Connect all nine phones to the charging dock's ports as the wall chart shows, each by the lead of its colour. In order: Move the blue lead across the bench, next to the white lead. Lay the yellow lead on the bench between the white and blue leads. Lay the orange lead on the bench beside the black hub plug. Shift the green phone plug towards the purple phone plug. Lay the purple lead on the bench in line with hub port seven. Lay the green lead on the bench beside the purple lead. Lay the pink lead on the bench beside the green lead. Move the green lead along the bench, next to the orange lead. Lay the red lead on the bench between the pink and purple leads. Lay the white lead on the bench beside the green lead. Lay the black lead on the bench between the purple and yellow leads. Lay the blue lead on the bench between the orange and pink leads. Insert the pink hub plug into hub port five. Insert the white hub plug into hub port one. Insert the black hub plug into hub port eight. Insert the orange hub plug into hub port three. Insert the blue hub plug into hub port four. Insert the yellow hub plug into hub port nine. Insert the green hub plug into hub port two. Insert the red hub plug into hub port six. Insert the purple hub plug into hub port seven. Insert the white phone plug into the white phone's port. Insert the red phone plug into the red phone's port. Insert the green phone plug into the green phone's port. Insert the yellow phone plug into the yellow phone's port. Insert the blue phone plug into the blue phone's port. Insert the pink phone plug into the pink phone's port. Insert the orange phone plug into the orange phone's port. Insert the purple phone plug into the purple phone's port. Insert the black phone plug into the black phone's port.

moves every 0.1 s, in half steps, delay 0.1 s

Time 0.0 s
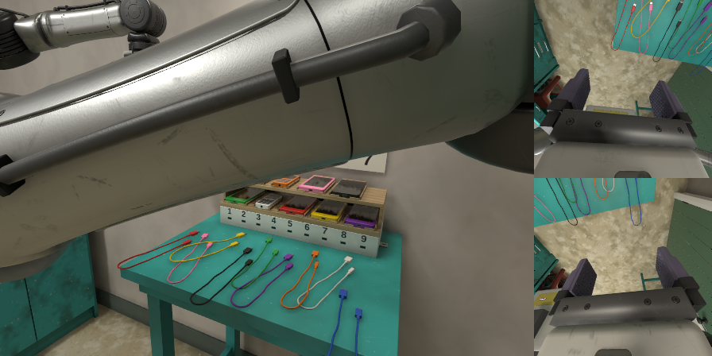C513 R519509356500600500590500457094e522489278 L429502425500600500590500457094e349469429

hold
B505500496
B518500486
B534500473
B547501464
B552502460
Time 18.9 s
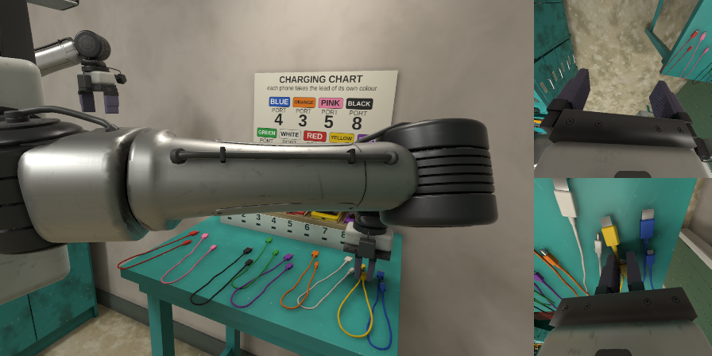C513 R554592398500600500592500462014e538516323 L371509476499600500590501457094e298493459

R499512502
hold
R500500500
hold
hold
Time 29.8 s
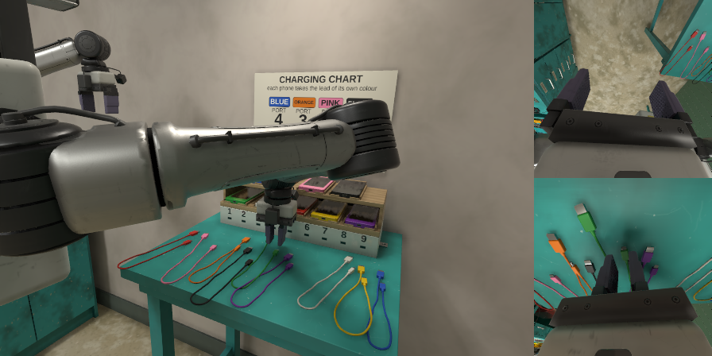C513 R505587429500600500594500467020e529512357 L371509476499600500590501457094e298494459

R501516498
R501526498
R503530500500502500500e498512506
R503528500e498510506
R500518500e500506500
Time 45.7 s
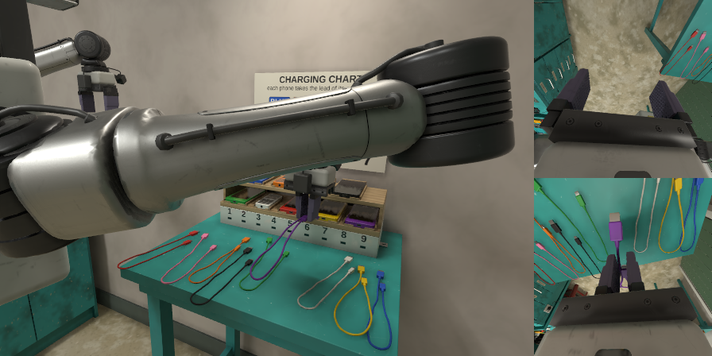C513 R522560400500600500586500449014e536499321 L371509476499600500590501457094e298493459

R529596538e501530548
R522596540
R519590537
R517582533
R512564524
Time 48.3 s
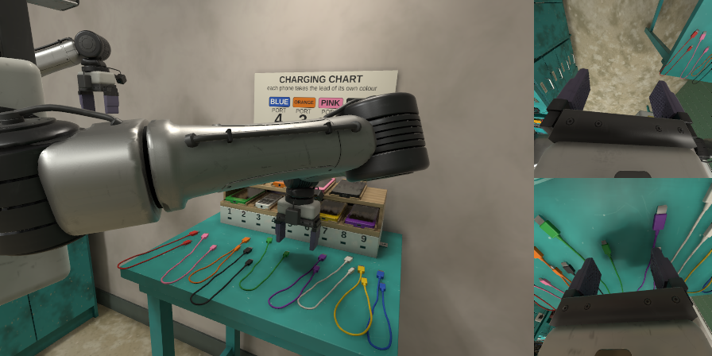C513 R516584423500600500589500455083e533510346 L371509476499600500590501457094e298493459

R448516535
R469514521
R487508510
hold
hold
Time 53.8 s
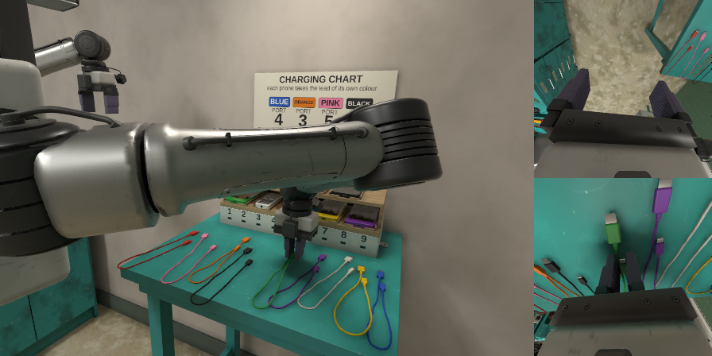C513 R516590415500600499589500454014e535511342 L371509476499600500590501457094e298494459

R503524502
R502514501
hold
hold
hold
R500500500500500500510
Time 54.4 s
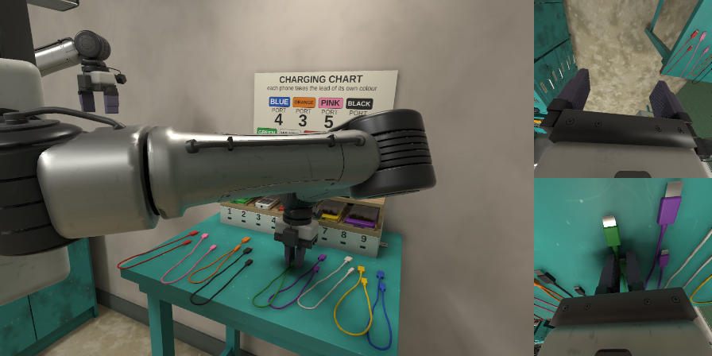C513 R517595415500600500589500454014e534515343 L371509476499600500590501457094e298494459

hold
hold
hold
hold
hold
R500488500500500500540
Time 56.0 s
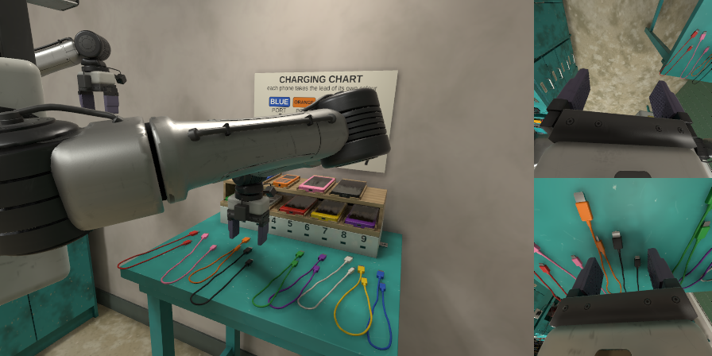C513 R484584426500600500592500461070e527508361 L371509476499600500590501457094e298493459

R399504533500494500500e452506572
R406506531500494500500e452508566
R421510528e452506559
R444514520
R466514512
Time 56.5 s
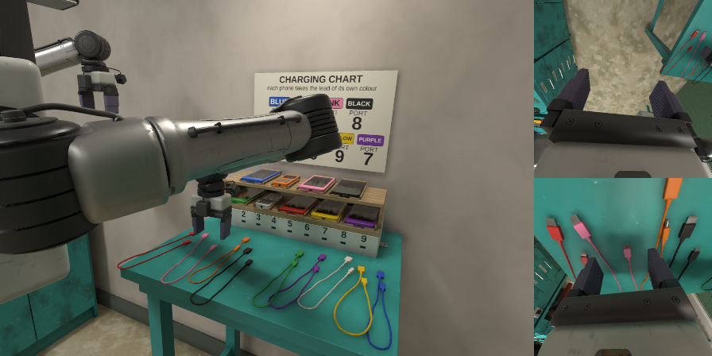C513 R460586434500600500594499465070e514509379 L371509476499600500590501457094e298493459

R486508505
hold
hold
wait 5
R500508500
R500516500
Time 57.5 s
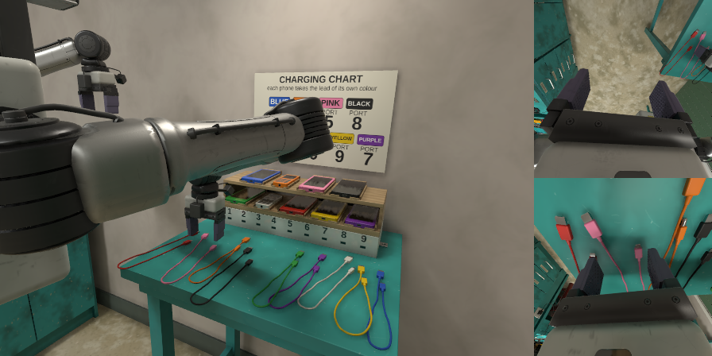C513 R457587435500600500594500465070e511510382 L371509476499600500590501457094e298493459

R501528498
R501534498
R500532500
R500520500
R500510500
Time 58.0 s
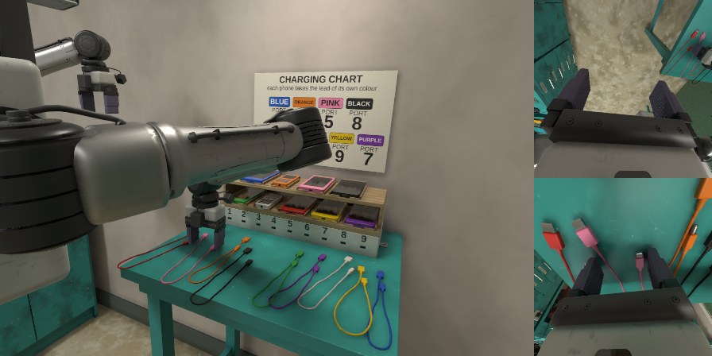C513 R458594435500600500594500465070e511515383 L371509476499600500590501457094e298493459

hold
hold
R500500500500500500460
R500500500500500500460
R500500500500500500460
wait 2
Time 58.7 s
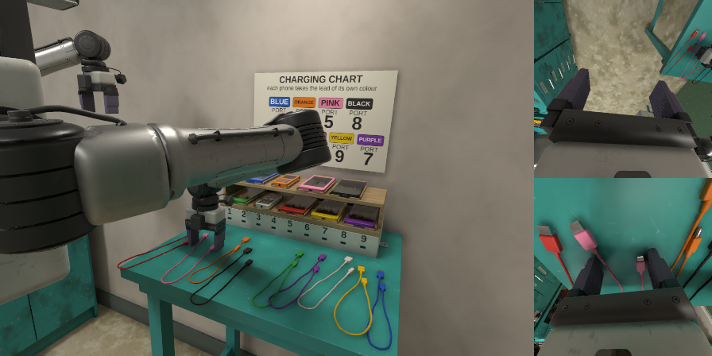C513 R458595435500600500594500465067e511516383 L371509476499600500590501457094e298493459

R500500500500500500460
R500500500500500500460
R500500500500500500467
hold
hold
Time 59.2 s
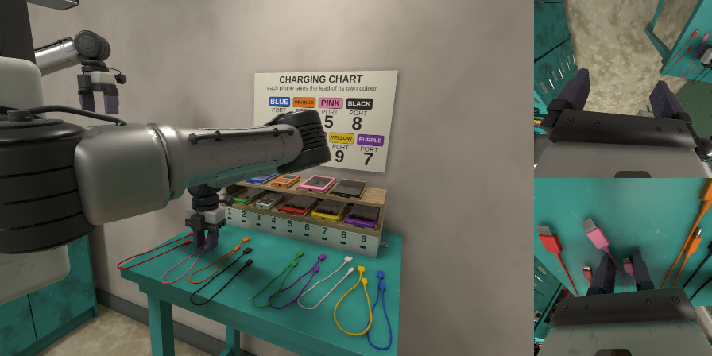C513 R458595435500600500594500465030e511516383 L371509476499600500590501457094e298493459

hold
hold
hold
hold
hold
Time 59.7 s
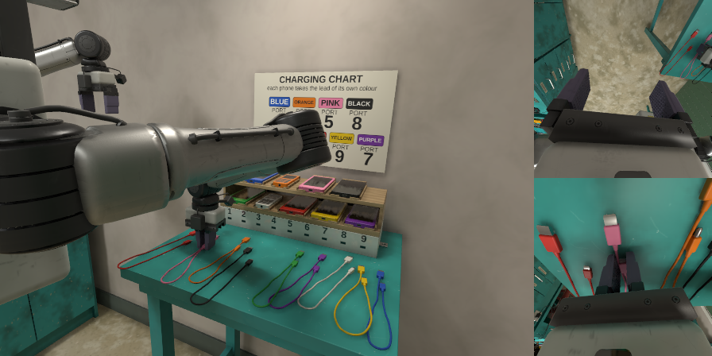C513 R458595435500600500594500465013e511516383 L371509476499600500590501457094e298493459

hold
hold
R500488500
R498472499
R498446493e503460492
R495426484
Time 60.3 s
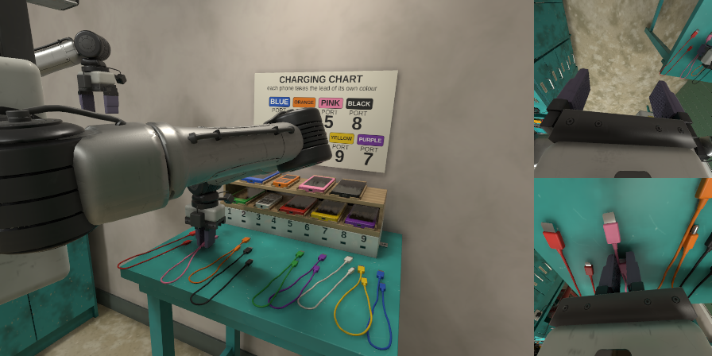C513 R457592435500600500594500465013e511514383 L371509476499600500590501457094e298493459

R492408474
R489400469
R495400464500502500500e512434469
R508404460500504500500
R534416456499506502500
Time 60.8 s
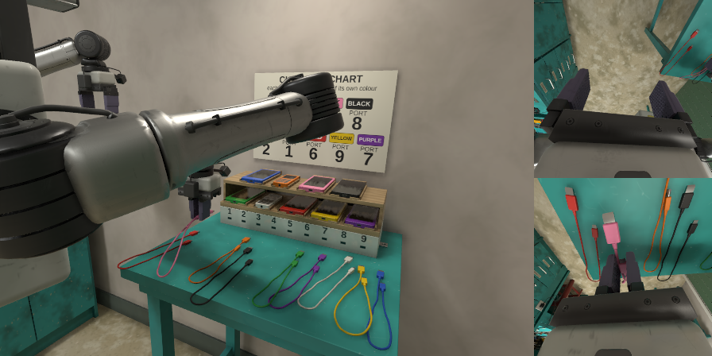C513 R456569428500600501593500465013e514499376 L371509476499600500590501457094e298494459

R561434451497504500500
R581458451498504499500
R594480453500504500500e548494408
R600496458499504502500
R602504462498504499500
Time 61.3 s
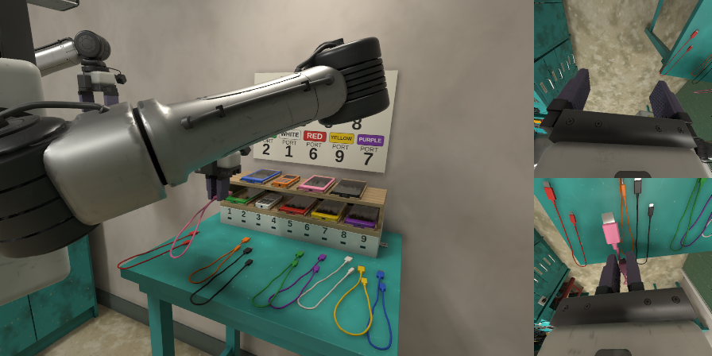C513 R472554416500600501592500461013e525491356 L371509476499600500590501457094e298494459

R599520470498504499500
R593538481500504500500
R577562501
R557582521e506538509
R536594535
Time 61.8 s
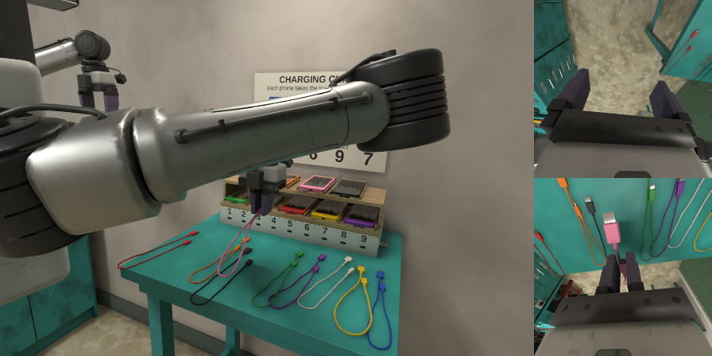C513 R497561410499600500591501458013e534499339 L372509476499600500590501457094e298493459

R523596543
R517594541
R513586535
R511568526501502498500e492534530
R505550516e493520522
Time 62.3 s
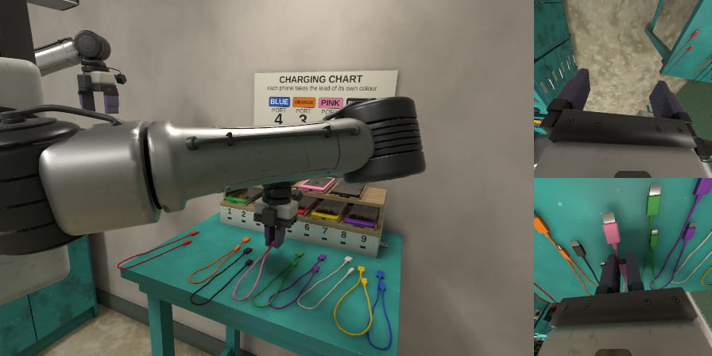C513 R504586419500600500591500458013e533512348 L371509476499600500590501457094e298493459

R501534508
R500524503
R499512502
hold
R500500500
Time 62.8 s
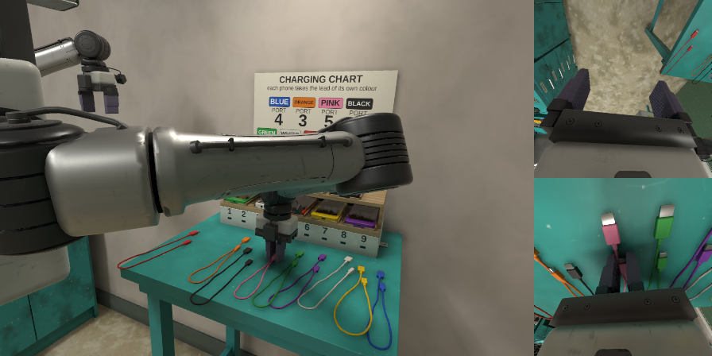C513 R505595421500600500590500457013e532516351 L371509476499600500590501457094e298493459

hold
R500500500500500500510
hold
hold
hold
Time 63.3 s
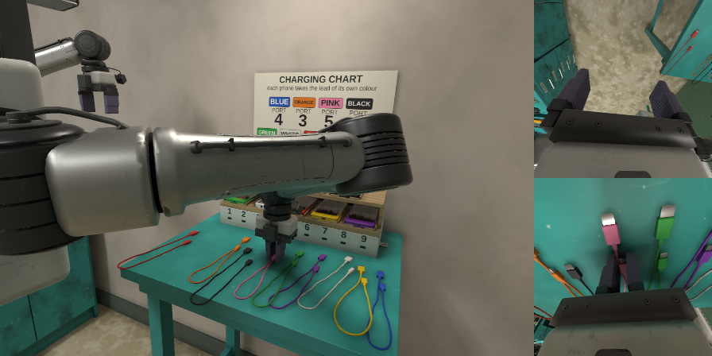C513 R505595421500600500590500457013e532516351 L371509476499600500590501457094e298493459

hold
hold
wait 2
R500488500500500500503
R503474500
R511454496
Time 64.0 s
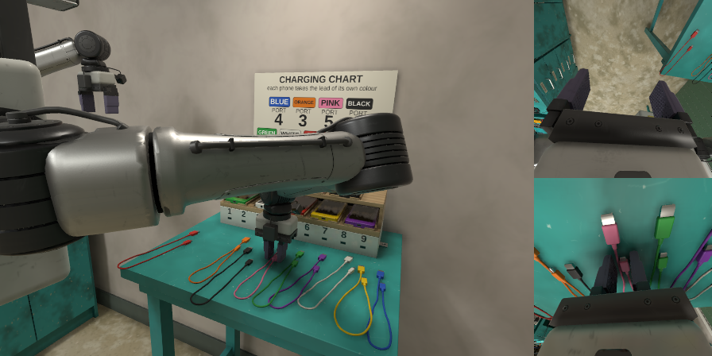C513 R505594421500600500590500457023e532515351 L371509476499600500590501457094e298493459

R520446490
R539466479
R555496471e512494461
R548514474
R529514485
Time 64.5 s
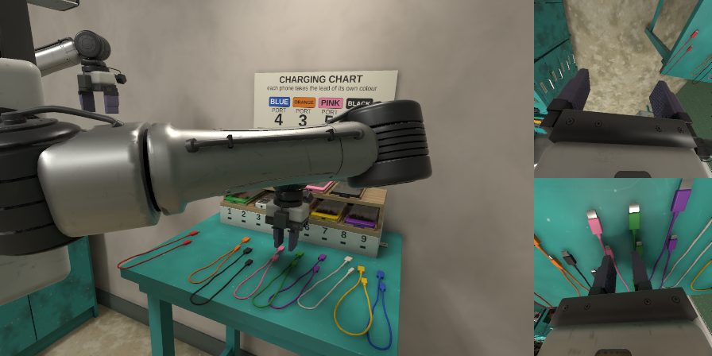C513 R512585418500600500590500457026e534511344 L371509476499600500590501457094e298493459

R512510494
hold
hold
hold
hold
hold
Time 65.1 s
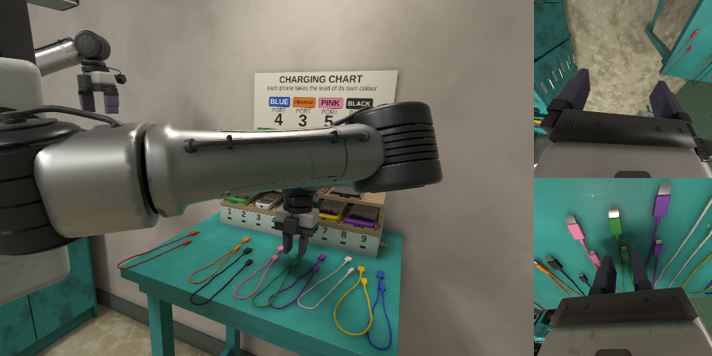C513 R516587415500600500590500457026e535512341 L371509476499600500590501457094e298493459

hold
R502506501
R502514501
R500526500500502500500
R500534500
R500530500
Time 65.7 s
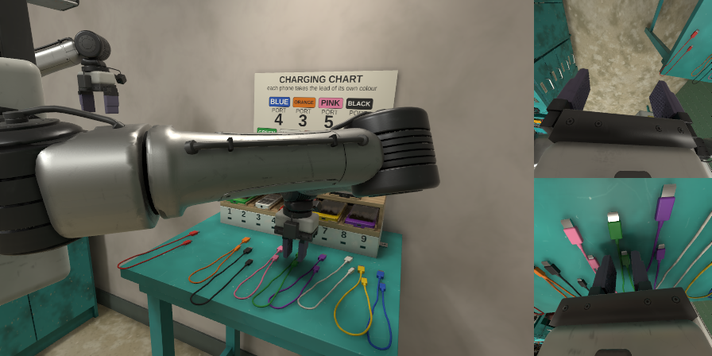C513 R517591416500600500590500456026e535514342 L371509476499600500590501457094e298493459

R500520500
R500510500
hold
hold
R500500500500500500486
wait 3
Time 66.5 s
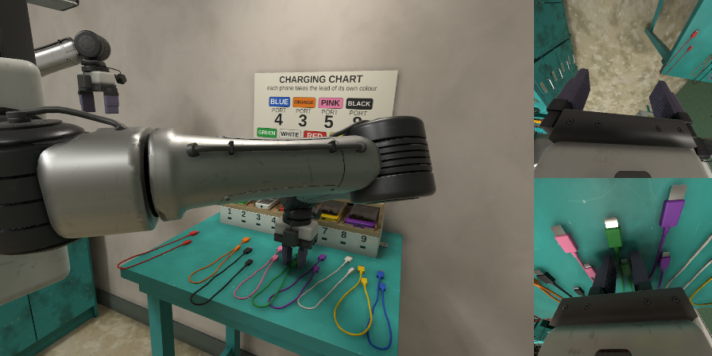C513 R517595416500600500590500456026e535516343 L371509476499600500590501457094e298493459

hold
hold
hold
hold
R500486500
R500470497
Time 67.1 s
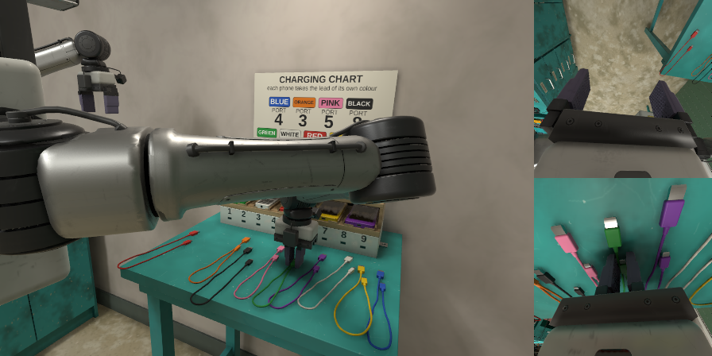C513 R517595416500600500590500456014e535516343 L371509476499600500590501457094e298493459

R497442490
R493420482e505458471
R488404476e503446467
R482398471
R472398471
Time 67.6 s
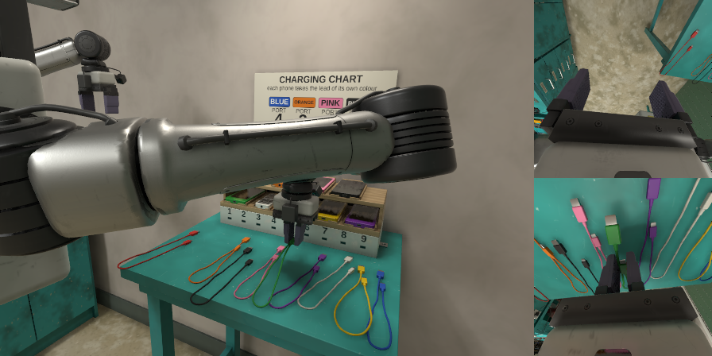C513 R515576412500600501590500456014e535508337 L371509476499600500590501457094e298493459

R459402478
R436418494499502502500
R414438510e483458535
R401466525e477464563
R393486534e473472578
